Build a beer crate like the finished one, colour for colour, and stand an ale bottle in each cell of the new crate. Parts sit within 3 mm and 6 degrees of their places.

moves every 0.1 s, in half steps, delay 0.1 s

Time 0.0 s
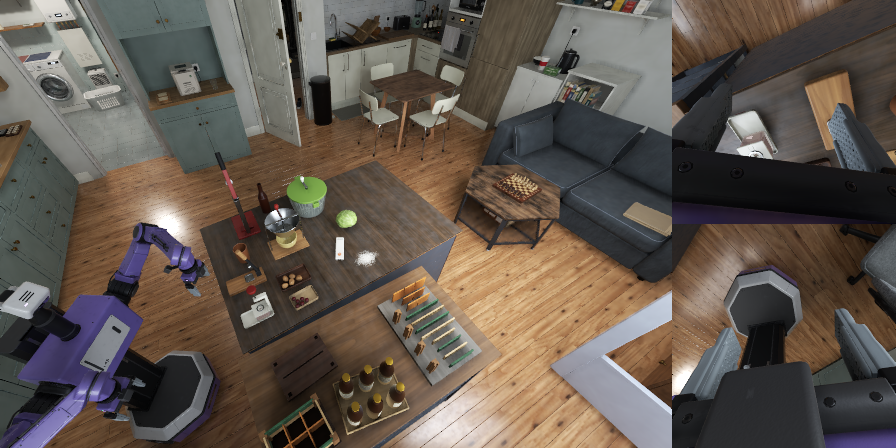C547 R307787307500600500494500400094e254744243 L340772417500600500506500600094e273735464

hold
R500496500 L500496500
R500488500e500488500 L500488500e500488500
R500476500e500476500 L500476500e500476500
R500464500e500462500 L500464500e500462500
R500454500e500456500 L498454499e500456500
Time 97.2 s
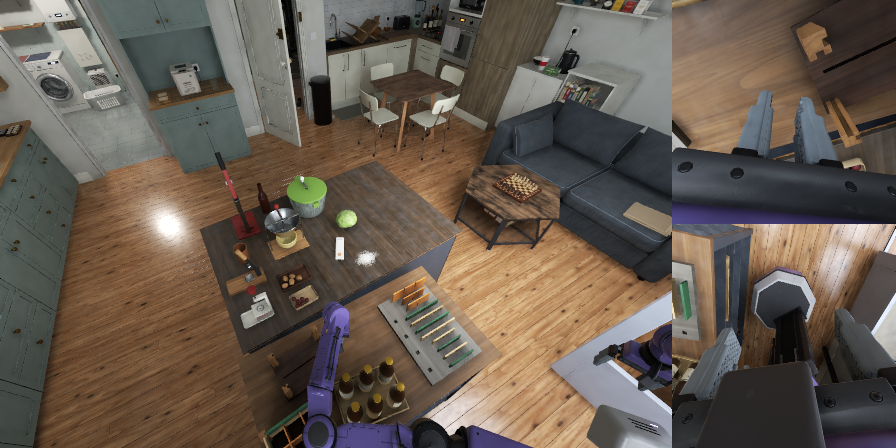C547 R696727310500600500577500437094e729693236 L494787361500600499400500509025e481741277

L593514578501534498500
L595512579501536498500
L595514579503536499500
L595514579503536499500
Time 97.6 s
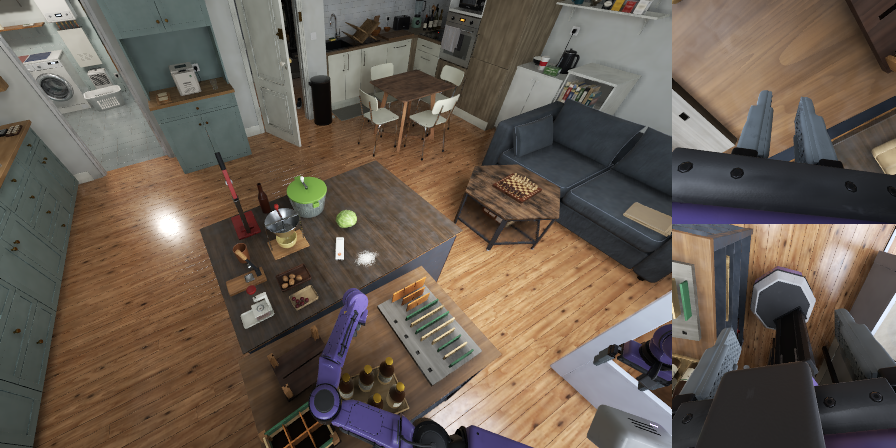C547 R696727310500600500577500437094e729693236 L512790376500600499405500532025e484737294

L593514578503534499500
L593512578501534498500
L593512578501536498500
L595514579500536500500
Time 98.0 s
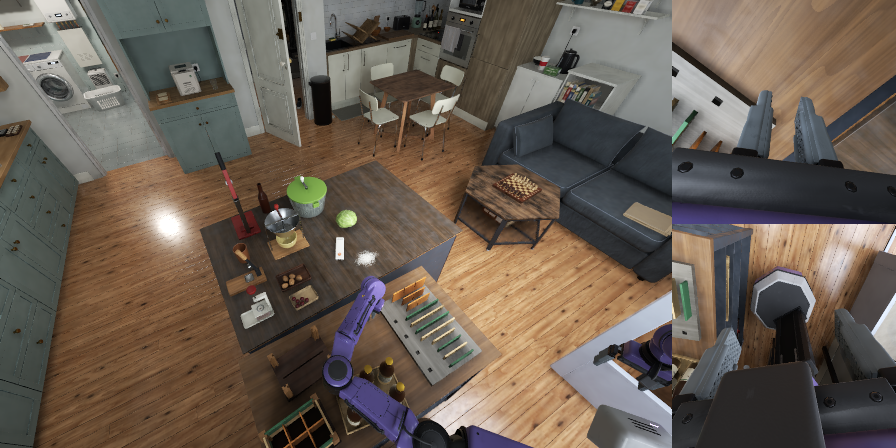C547 R696727310500600500577500437094e729693236 L529793390500600499415501552025e493733312

L595514579502536501500
L595514579503534499500e587502579
L593514578503534499500e594508572
L593514578501534498500e606512567
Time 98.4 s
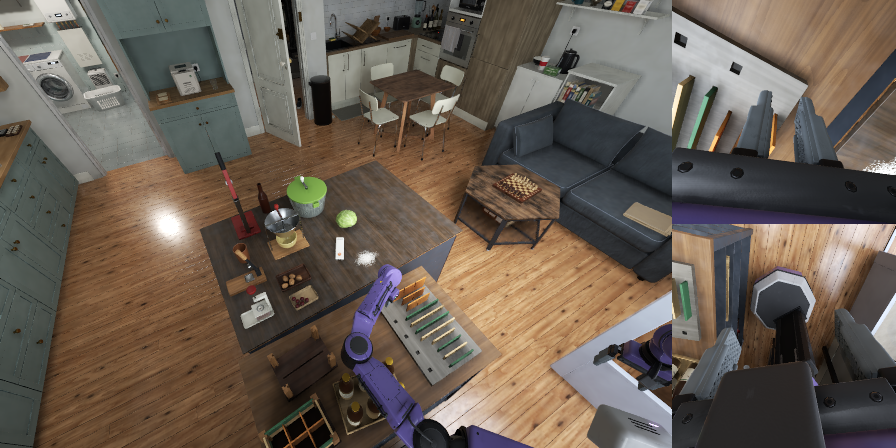C547 R696727310500600500577500437094e729693236 L547795405500600499429500571025e508731329

L592514579503536499500e619516563
L588512577503534499500e628524555
L574510563503528499500
L554508546502520501500
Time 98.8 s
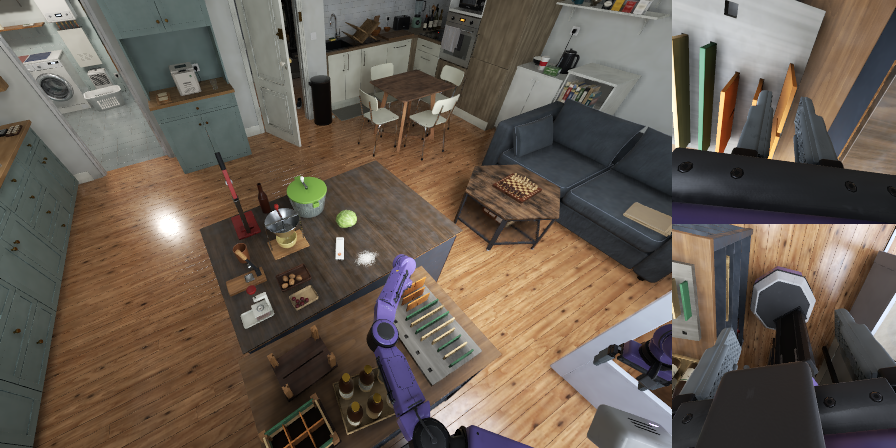C547 R696728310500600500577500437094e729693236 L564798419500600499447501585025e530734341

L527504524502512501500
L508502510
hold
L497500501
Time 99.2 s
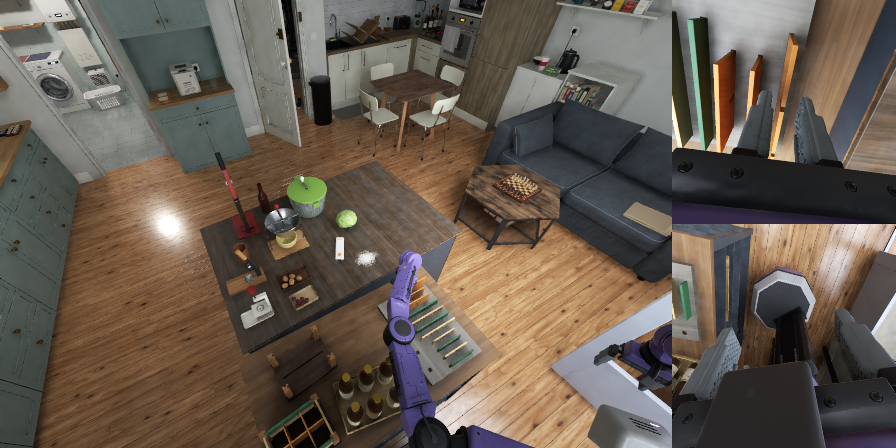C547 R696728310500600500577500437094e729693236 L570799424500600500453500588025e544736344

hold
L502502501
L500518500
L500536500
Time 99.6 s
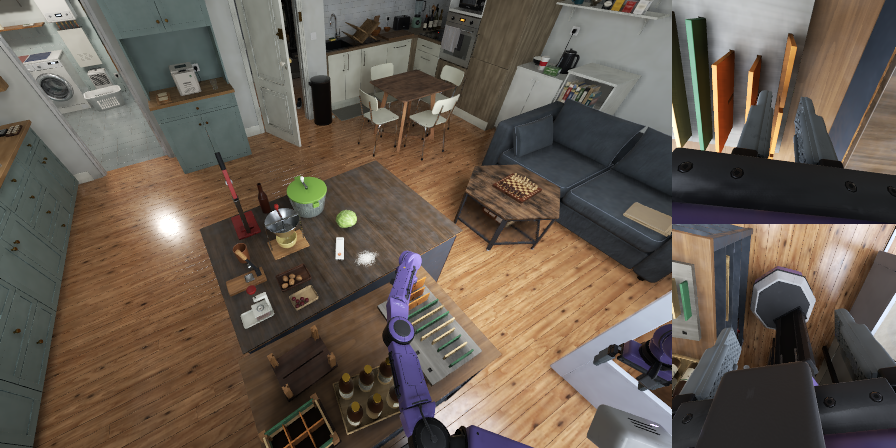C547 R696728310500600500577500437094e729693236 L570799424500600500453500588025e544736344

L498546499
L500544500500498500500
L500530500
L500514500
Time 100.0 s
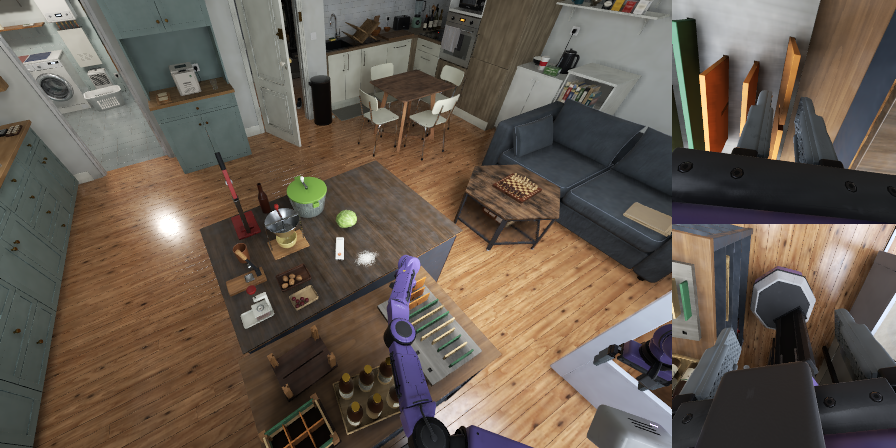C547 R696727310500600500577500437094e729693236 L570807424500600500452500588025e546739344

L500504500
hold
hold
L500500500500500500476
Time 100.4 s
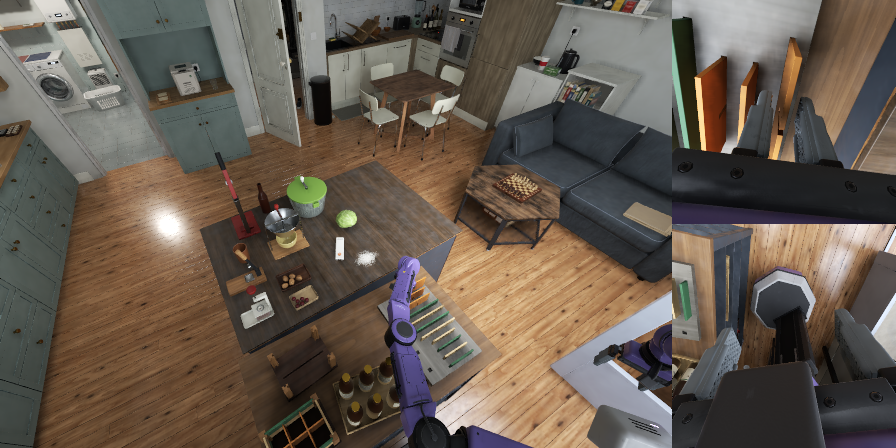C547 R696727310500600500577500437094e729693236 L570808424500600500452500588025e546740344

hold
hold
hold
L500496500
L500480500
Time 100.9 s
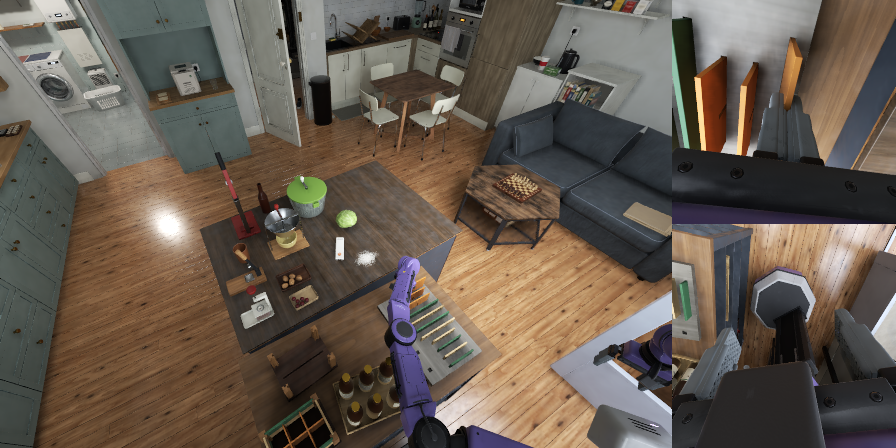C547 R696727310500600500577500437094e729693236 L570808424500600500452500588004e547740344

L498456499
L497424498
L492400495
L469402478e436454488
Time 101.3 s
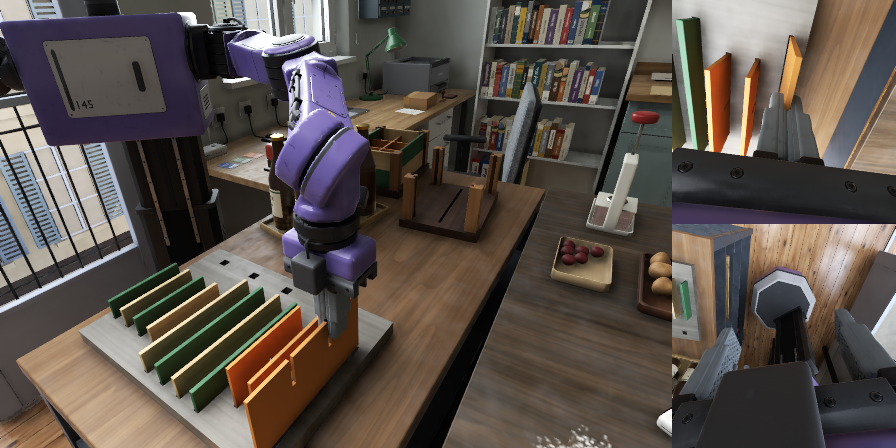C529 R332511387500600500402500522094e269476439 L495584343500600500582500443004e482520425

L534420561e576466569
L551450588
L561476601501498502500
L562498607501496502500
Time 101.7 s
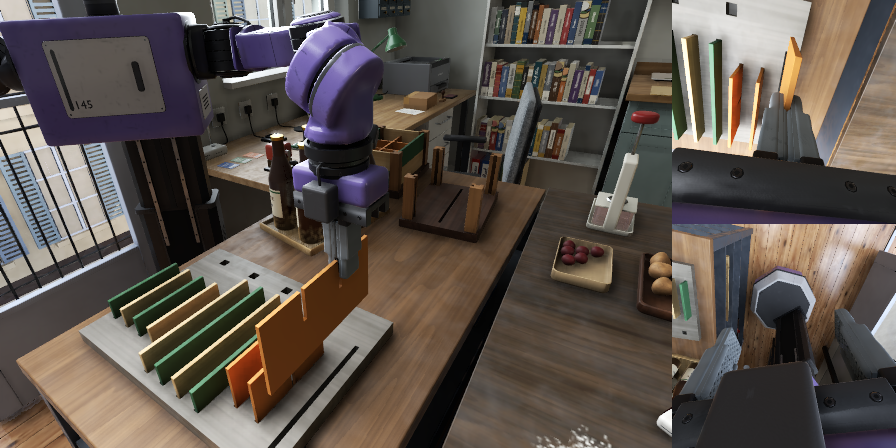C529 R331511388500600500402500522094e269476439 L501569352501600500582499443004e495513436

L560508608
L559512607
L559512607501498502500
L560512608
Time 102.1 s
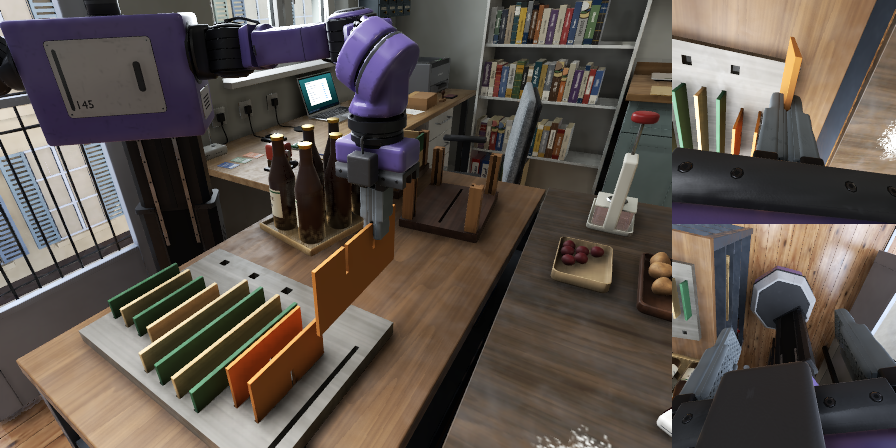C529 R332511388500600500402500522094e269476439 L512569372500600499583499444004e508512456

L562512607500498500500
L563512609502498499500
L562512607
L560512608503498501500
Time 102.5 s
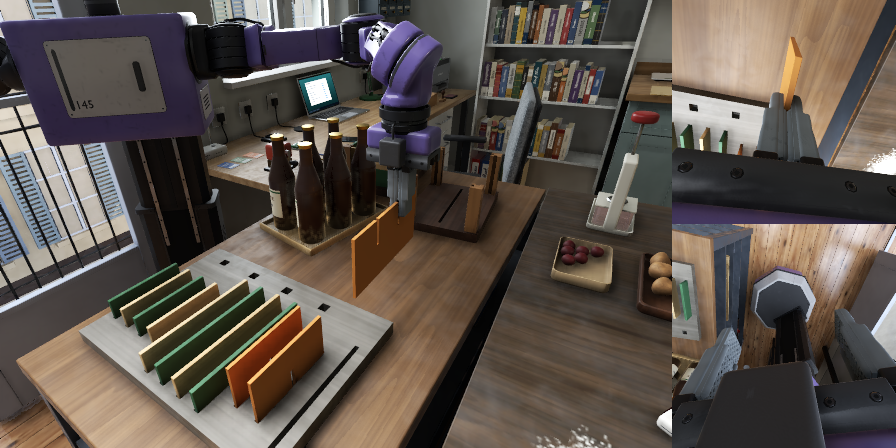C529 R332511388500600500402500522094e269476439 L523571392500600499584499445004e514515475

L559512607501496502500
L562512607
L562512607e490520585
L561510606502498499500e486512578
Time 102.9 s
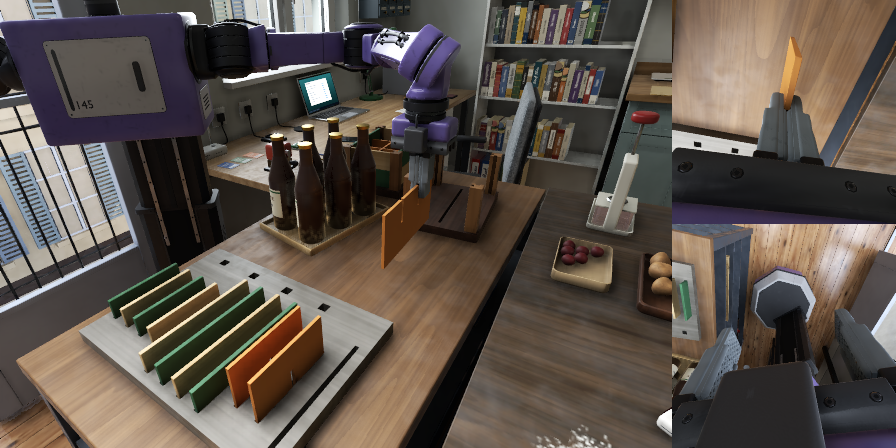C529 R332511388500600500402500522094e269476439 L535573412500600499585500447004e514520493

L561510606e482512574
L561510606
L558510605500498500500
L559510607
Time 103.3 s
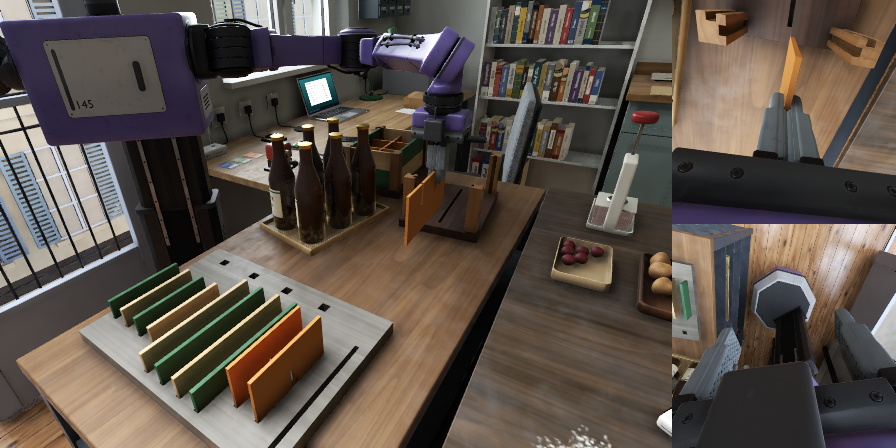C529 R332511388500600500402500522094e269476439 L546575432500600500585500448004e511523508

L559510607500496500500
L561512606
L560512604
L558516600500498500500
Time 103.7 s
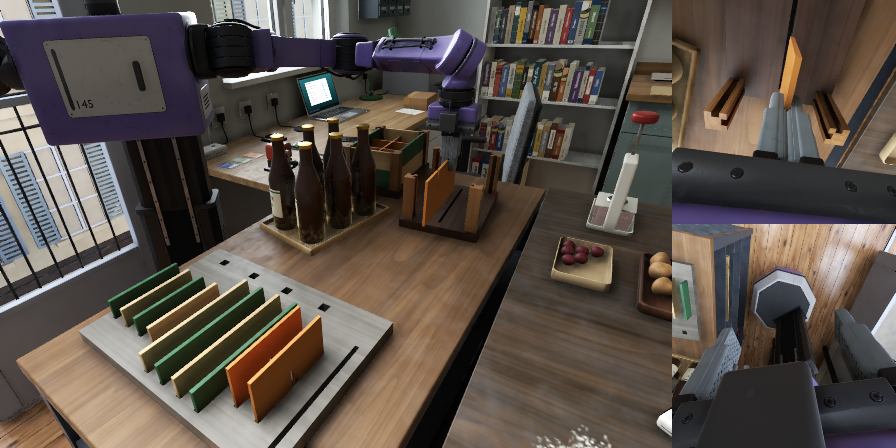C529 R332511388500600500402500522094e269476439 L558578452500600500586500449004e506526518

L553520596
L543522575502498499500
L529522552
L516520527
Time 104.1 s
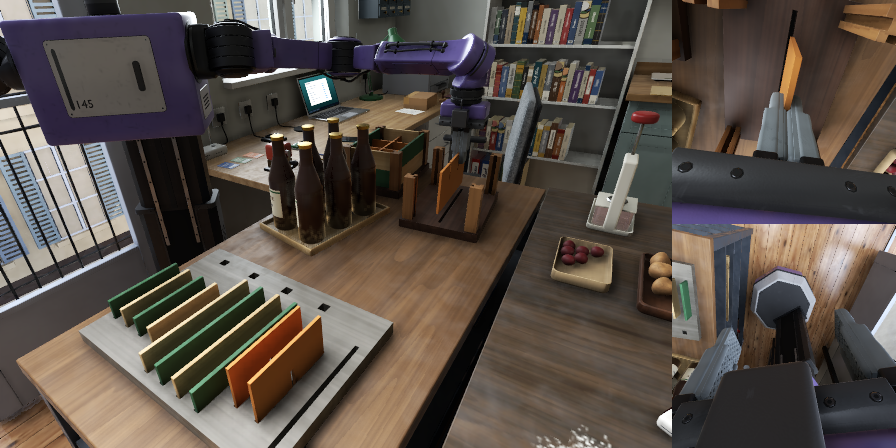C529 R332511388500600500402500522094e269476439 L568581469499600500587500450004e503528523

L507514512
L501508502
hold
hold
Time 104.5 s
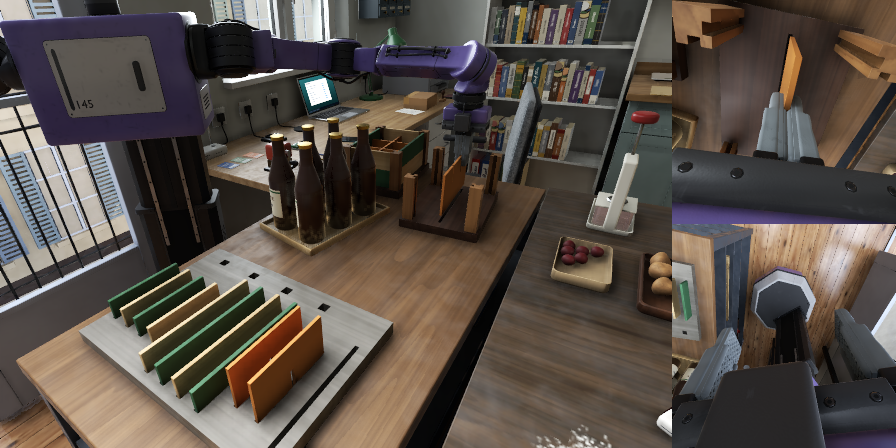C529 R332511388500600500402500522094e269476439 L570584473500600500587500450004e503529523

hold
L498506501
L498514501
L498516501
L500514500e499512498
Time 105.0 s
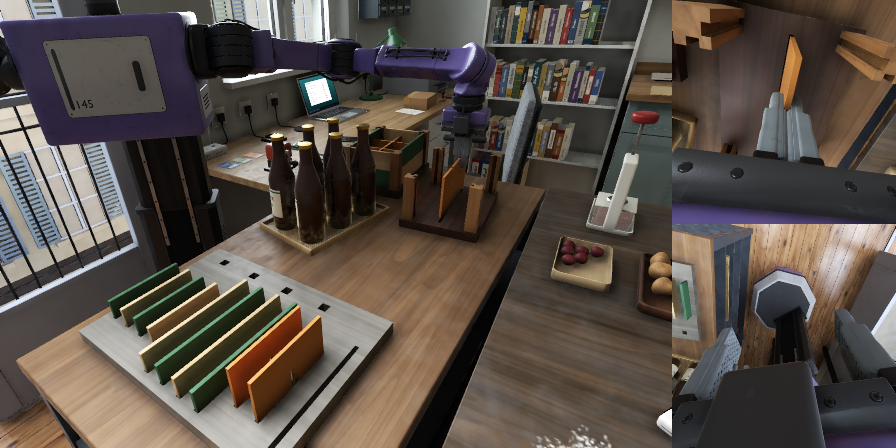C529 R332511388500600500402500522094e269476439 L570586473500600500587500450004e503529523

L500516500
L500520500
L500522500
L500522500
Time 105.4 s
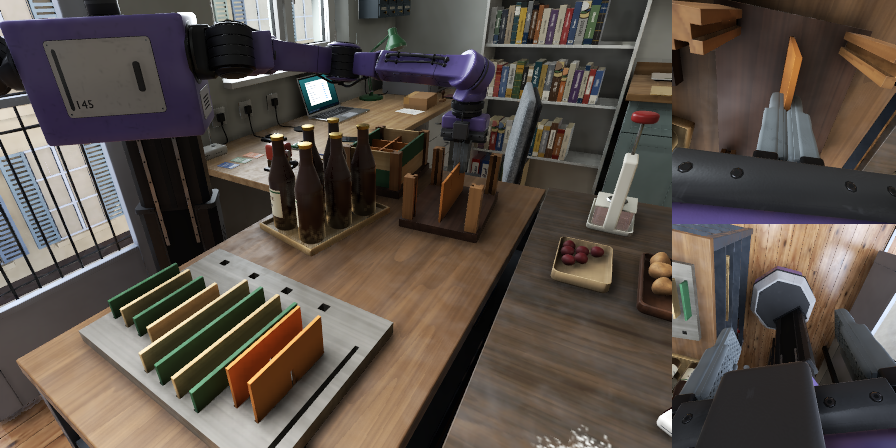C529 R332511388500600500402500522094e269476439 L570589473500600500587500450004e503531523

hold
L500506500
hold
hold
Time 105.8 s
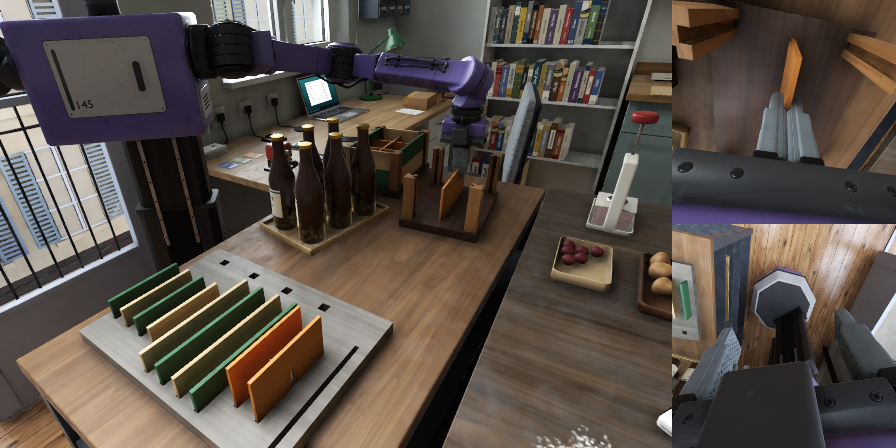C529 R332511388500600500402500522094e269476439 L570592473500600500587500450004e503531523

hold
L500504500500500500520
hold
L500502500
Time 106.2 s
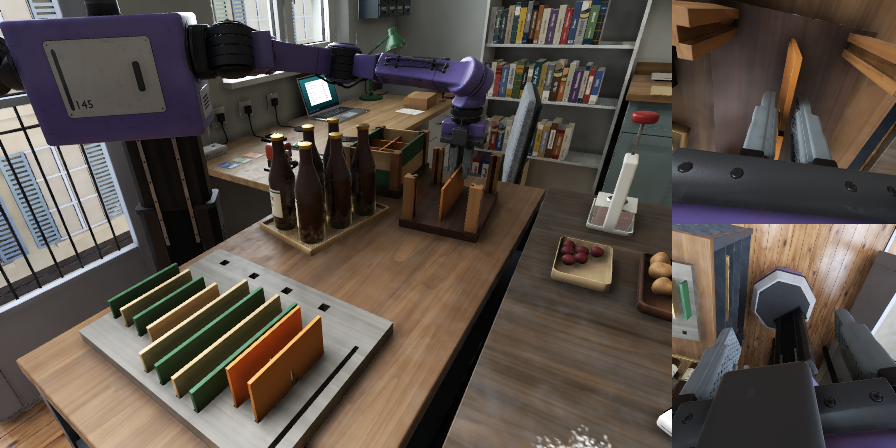C529 R332511388500600500402500522094e269476439 L570592473500600500587500450024e503531523

hold
L498486501
L498468501
L497440499
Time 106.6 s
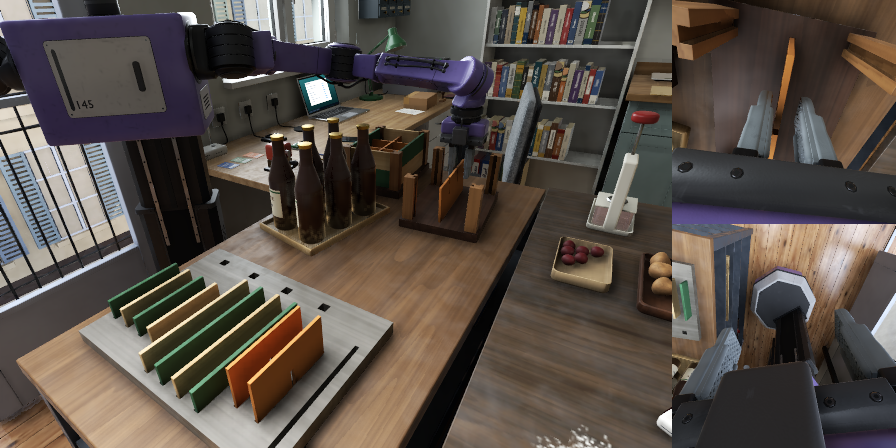C529 R332511388500600500402500522094e269476439 L570591473500600500587500450024e502531523

L494412494
L476400484
L452408466
L425432449e494482513
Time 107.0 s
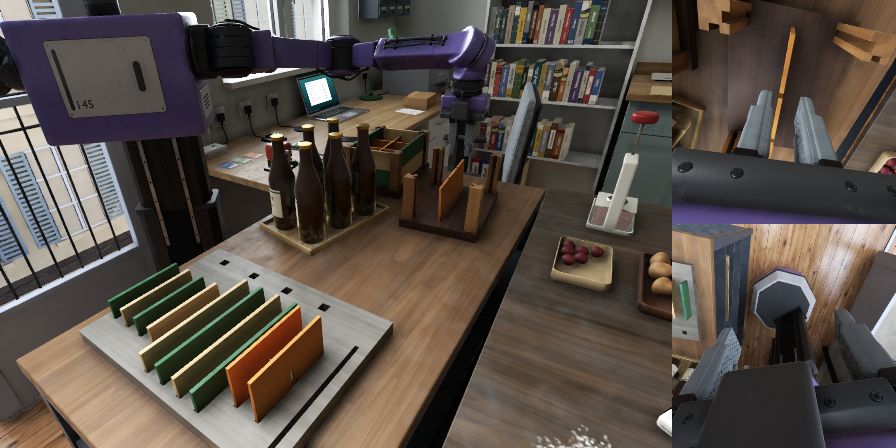C529 R332511388500600500402500522094e269476439 L567575471501600500587500450024e502527524

L408460436501502502500e495490510
L400484431
L398498431501502502500
L395504430
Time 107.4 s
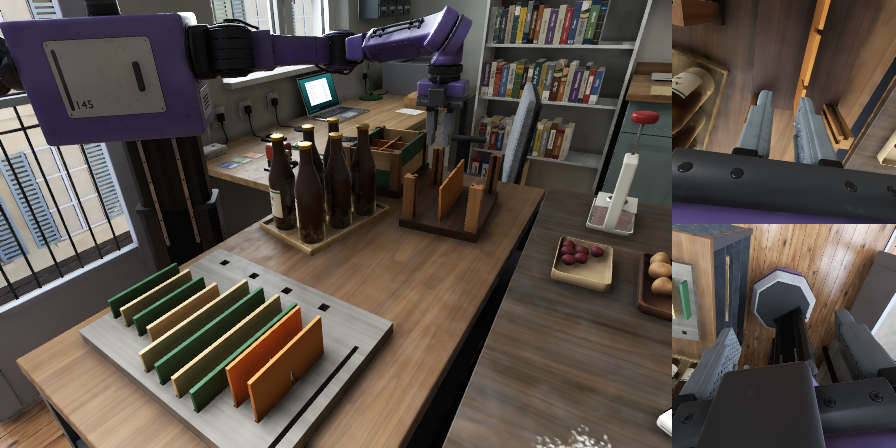C529 R332511388500600500402500522094e269476439 L551568460501600501586500450024e501524527

L395506430499502503500
L394506428
L395506430499504503500
L394506428
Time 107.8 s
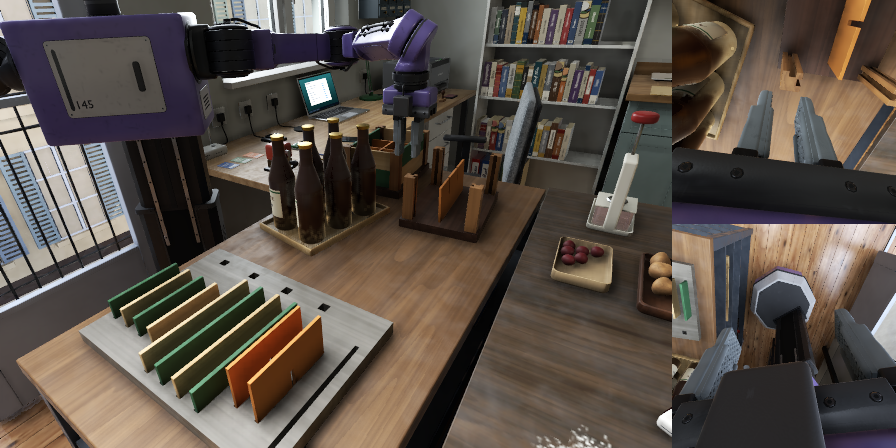C529 R332511388500600500402500522094e269476439 L531569447501600501586500449024e502522526

L397508429
L397506429498502501500
L398506431
L395504430498502501500
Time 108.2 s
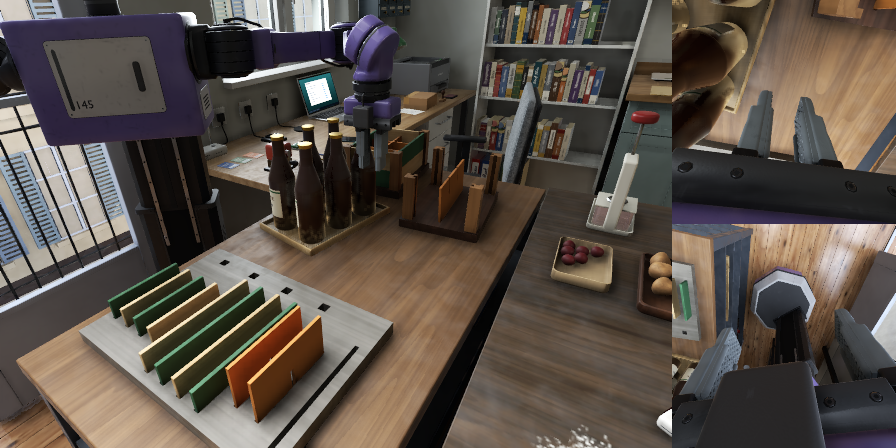C529 R332511388500600500402500522094e269476439 L512570434501600500585500447024e506519518

L395504430
L397504429501502502500
L398506431500504500500
L398506431
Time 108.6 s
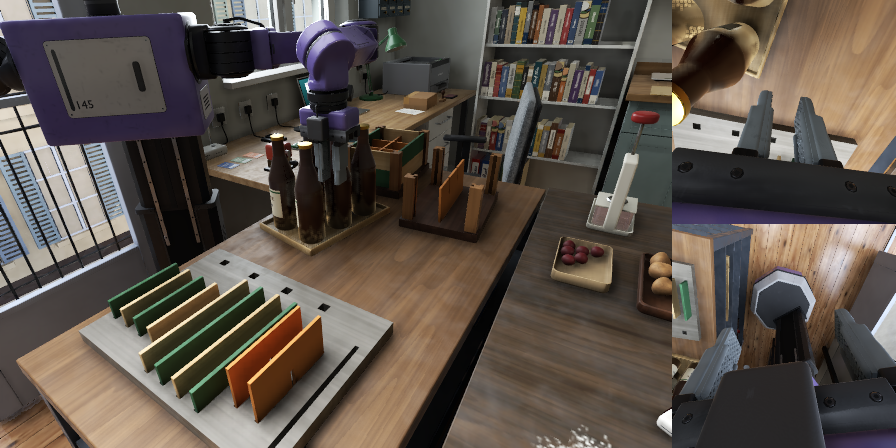C529 R332511388500600500402500522094e269476439 L493571420500600501584500446024e512518504

L398506431498502501500
L398504431499502503500
L398504431
L398504431498502501500
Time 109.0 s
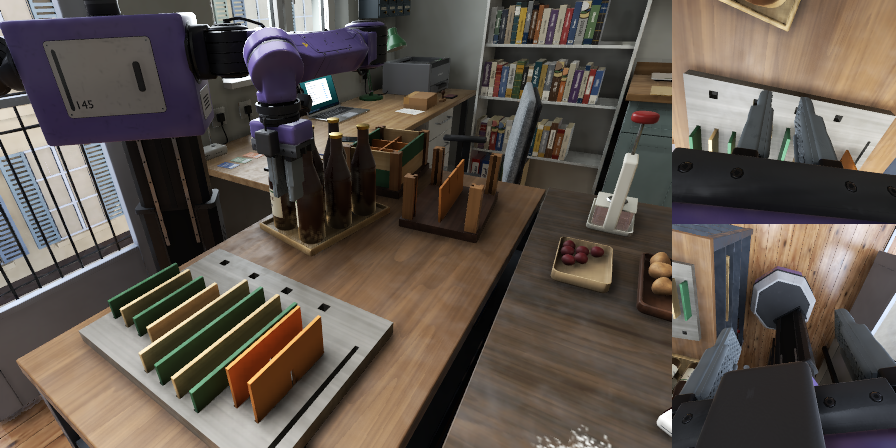C529 R332511388500600500402500522094e269476439 L474572408500600501583500445024e514518483

L399504430
L399504430498502501500
L398508431498504501500e457502386
L400518431e447508392
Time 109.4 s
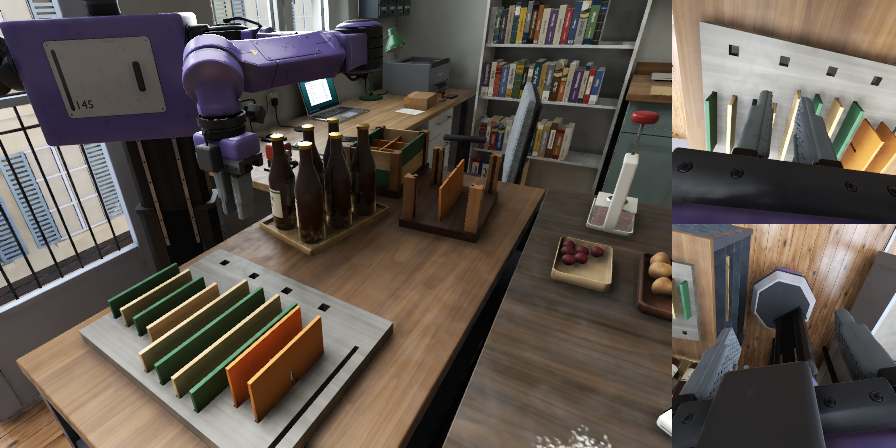C529 R332511388500600500402500522094e269476439 L454573395500600501583500444024e510517460

L404532434e440514401
L418554442498502501500e443522417
L437580456e452538440
L463588473
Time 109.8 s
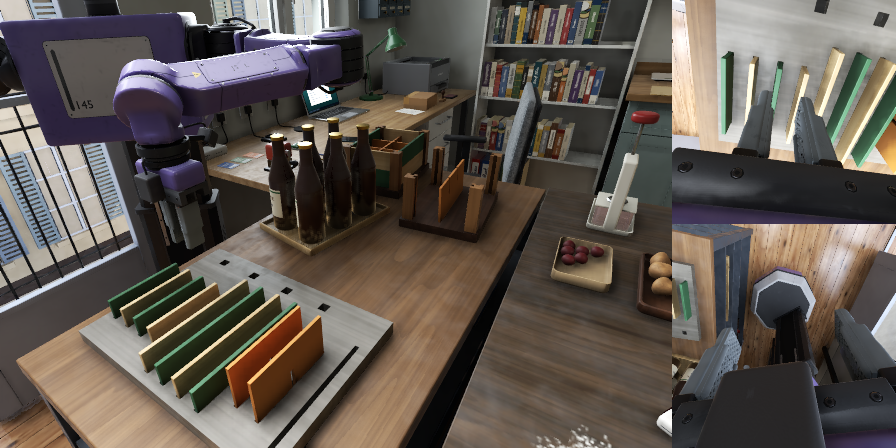C529 R332511388500600500402500522094e269476439 L437580383500600501582500442024e500519441

L486578488
L500554496
L504528500
hold
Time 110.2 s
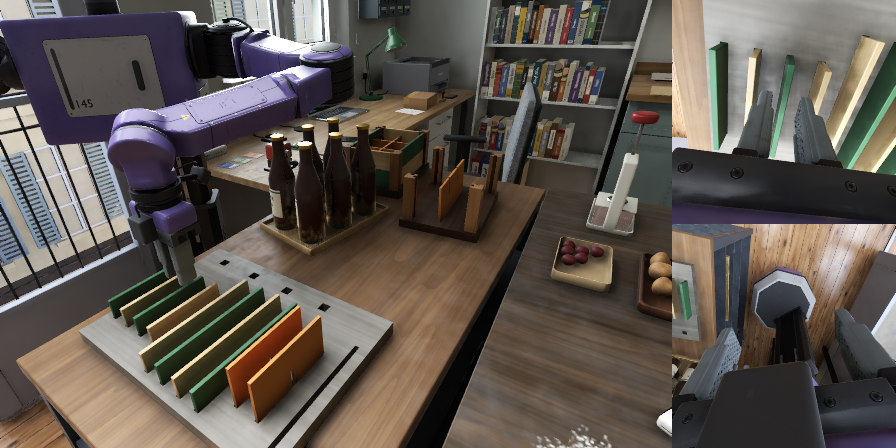C529 R332511388500600500402500522094e268476439 L434593380500600501582500442024e495525436

hold
hold
L502518499
L502536499
L500548500e495526499
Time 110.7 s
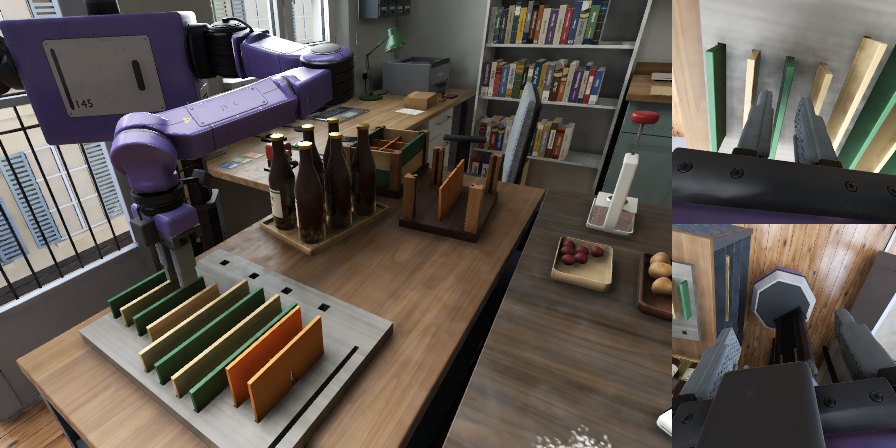C529 R332511388500600500402500522094e269476439 L434594380500600500582500442024e495526437

L500544500499500498500e495526499
L500530500
L500514500
L500504500
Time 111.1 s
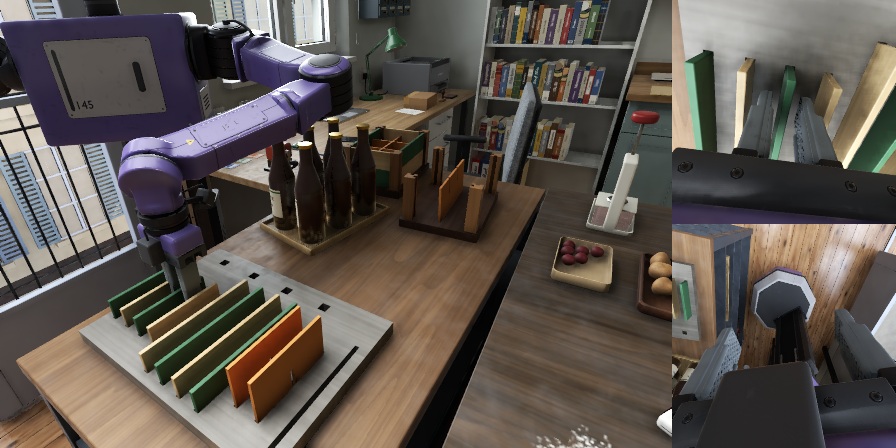C529 R332511388500600500402500522094e269476439 L434602380501600500582500442024e494530436

hold
hold
L500500500500500500476
hold
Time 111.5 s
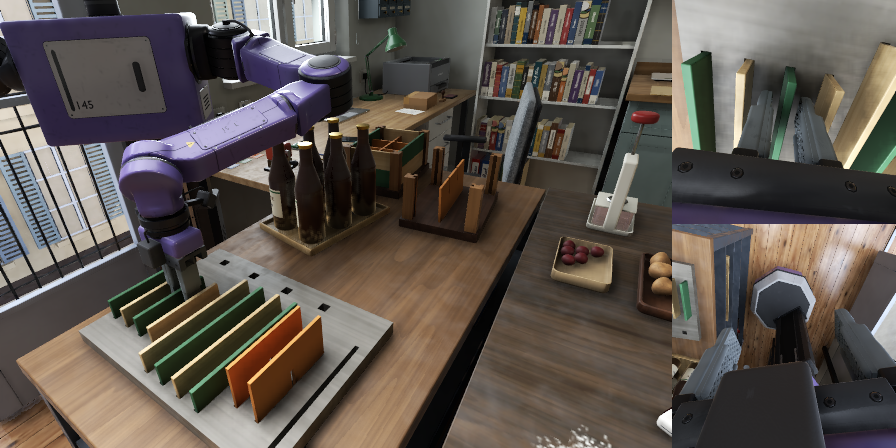C529 R332511388500600500402500522094e269476439 L434603380501600500582499442024e494531436

hold
hold
L500496500
L500478500
L501452502
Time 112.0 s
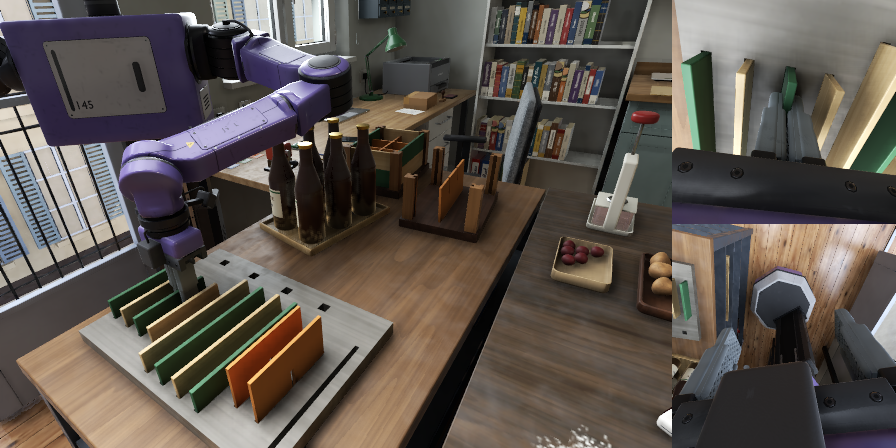C529 R332511388500600500402500522094e269476439 L434603380501600500582499442006e494531436

L504418502e509466504
L512396504500504500500e516456511
L538396517500512500500e530456531
L568412532502522499500e548462557
